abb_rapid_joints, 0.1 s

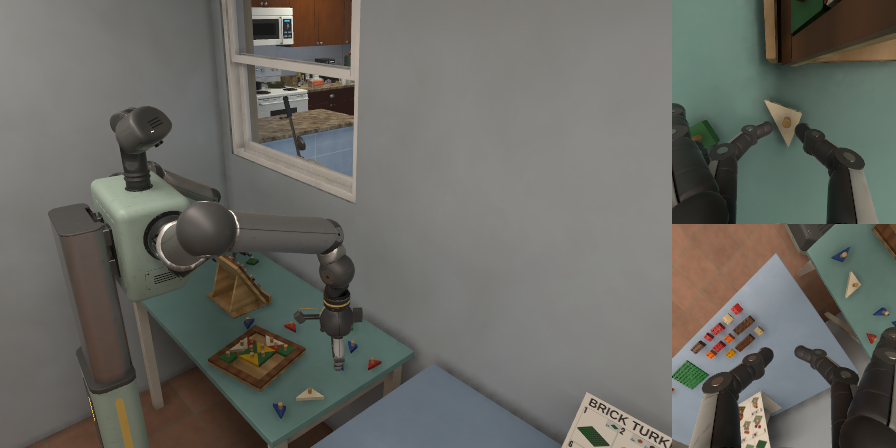R joints 24 124 -36 123 -66 21 50, 298 -540 345, 0 -1 -100, 50 87 -1, 24, tips 0 -21 145, 23 103 129, 0 20 147, -23 103 129. L joints 74 67 -108 71 -52 14 97, 489 524 63, 7 -18 -98, -100 -1 -7, 24, tips 0 22 145, 23 -103 129, 0 -20 147, -23 -98 133. Torso joints 817. Base. Camera -247 -1268 1091, 54 73 -41, 80 -59 1
T_ROB_R: MoveAbsJ [24.0,123.7,-35.9,122.8,-66.5,20.9,50.0], vmax, fine, tool0;
T_ROB_R: g_MoveTo 23.7;
T_ROB_R: Set_thumb [0.0,-21.5,144.6];
T_ROB_R: Set_index [23.0,102.7,129.1];
T_ROB_R: Set_middle [0.0,19.9,146.7];
T_ROB_R: Set_ring [-23.0,102.7,129.1];
T_ROB_L: MoveAbsJ [74.3,67.1,-107.9,70.9,-51.9,14.4,97.0], vmax, fine, tool0;
T_ROB_L: g_MoveTo 24.2;
T_ROB_L: Set_thumb [0.0,21.9,145.5];
T_ROB_L: Set_index [23.0,-102.9,128.7];
T_ROB_L: Set_middle [0.0,-20.1,146.9];
T_ROB_L: Set_ring [-23.0,-98.4,132.9];
Set_torso [816.5];
Set_base [0.0,0.0,0.0];

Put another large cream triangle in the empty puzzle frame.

T_ROB_R: g_MoveTo 24.2;
T_ROB_R: Set_thumb [0.0,-21.8,144.7];
T_ROB_R: Set_index [23.0,102.7,129.3];
T_ROB_R: Set_middle [0.0,20.3,146.8];
T_ROB_R: Set_ring [-23.0,102.7,129.3];
T_ROB_L: MoveAbsJ [73.5,67.3,-107.8,70.7,-51.1,14.7,97.2], vmax, fine, tool0;
T_ROB_L: Set_thumb [0.0,21.6,145.4];
T_ROB_L: Set_index [23.0,-102.4,128.9];
T_ROB_L: Set_middle [0.0,-20.2,146.8];
T_ROB_L: Set_ring [-23.0,-102.2,129.2];
Set_base [0.0,-0.2,0.0];
